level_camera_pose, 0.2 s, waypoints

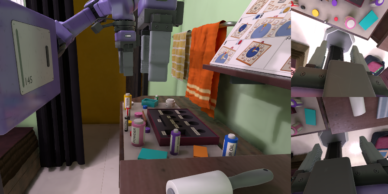R 13 35 337, 0 100 0, 14 0 -99, 94. L -62 70 613, 5 100 2, 31 0 -95, 59. Base. Camera 333, 1 25 97, 100 -4 0
R503509334500600500514500401094 L484517403505600502531500405059 B500500500

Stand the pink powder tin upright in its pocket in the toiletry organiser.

L490528400509599505549500413059
